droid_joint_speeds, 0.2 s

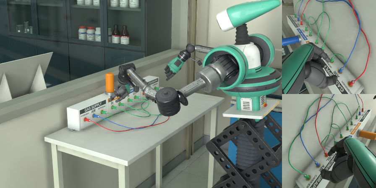R joints 59 61 -49 100 76 -61 -79, 592 -277 943, 65 -26 -72, 0 94 -34, 25, tips 15 19 124, 15 75 125, 6 44 74, -10 41 66, -22 39 60. L joints 51 55 -36 98 72 -67 -82, 596 283 942, 64 26 -72, 0 94 34, 25, tips 15 -19 125, 15 -74 125, 7 -44 74, -10 -40 66, -21 -39 60. Torso joints 246. Base. Camera -616 1866 1574, 53 -80 -29, -83 -55 0

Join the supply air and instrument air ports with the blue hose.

[0.00, 0.00, 0.00, 0.00, 0.00, 0.00, 0.00, 0.74, 0.000, 0.000, 0.000, 0.000, 0.000, 0.000, 0.000, 0.000, 0.000, 0.000, 0.000, 0.000, 0.000, 0.000, 0.000, -0.01, 0.04, 0.02, 0.05, 0.02, -0.01, 0.03, 0.74, 0.000, 0.000, 0.000, 0.000, 0.000, 0.000, 0.000, 0.000, 0.000, 0.000, 0.000, 0.000, 0.000, 0.000, 0.000, 0.000, 0.000, 0.000, 0.00]
